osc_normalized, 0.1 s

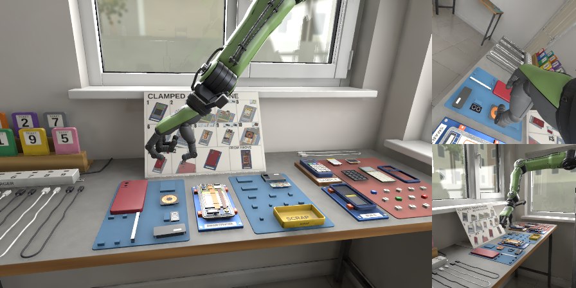R 389 -474 140, 3 0 -100, 100 -4 3, 26, tips 16 18 108, 16 74 108, 6 44 75, -10 40 66. Base. Camera 383 94 375, -16 -93 -32, -99 17 2

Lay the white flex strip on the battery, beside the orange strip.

[0.105, 0.013, 0.087, 0.000, -0.012, -0.007, 0.74, 0.002, 0.015, 0.000, 0.002, -0.021, 0.000, 0.000, 0.000, 0.000, 0.000, 0.000, 0.000, 0.000, 0.000, 0.000]
